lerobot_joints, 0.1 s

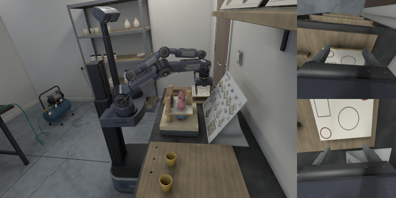R joints -14 65 14 42 -27 79 -58, 637 -13 87, 1 10 -99, 100 -8 0, 90. L joints 0 59 -9 39 -7 82 -98, 659 252 87, -1 -10 -99, 100 -8 0, 90. Torso joints 512. Base. Camera 431 -1169 644, -16 88 -45, 99 12 -12
{"right_j1.pos": -14.0, "right_j2.pos": 65.0, "right_j3.pos": 14.1, "right_j4.pos": 42.4, "right_j5.pos": -26.8, "right_j6.pos": 78.9, "right_j7.pos": -58.3, "right_grip.pos": 81, "left_j1.pos": -0.2, "left_j2.pos": 58.9, "left_j3.pos": -8.6, "left_j4.pos": 38.6, "left_j5.pos": -7.0, "left_j6.pos": 82.1, "left_j7.pos": -98.0, "left_grip.pos": 82, "t1.pos": 511.6, "forward.pos": 0.0, "left.pos": 0.0, "turn_left.pos": 0.0}

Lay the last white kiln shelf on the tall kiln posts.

{"right_j1.pos": -13.4, "right_j2.pos": 66.3, "right_j3.pos": 13.8, "right_j4.pos": 44.2, "right_j5.pos": -27.0, "right_j6.pos": 76.0, "right_j7.pos": -57.9, "right_grip.pos": 81, "left_j1.pos": 0.2, "left_j2.pos": 59.7, "left_j3.pos": -8.6, "left_j4.pos": 41.3, "left_j5.pos": -7.1, "left_j6.pos": 78.8, "left_j7.pos": -97.7, "left_grip.pos": 82, "t1.pos": 511.6, "forward.pos": 0.1, "left.pos": 0.2, "turn_left.pos": 0.0}
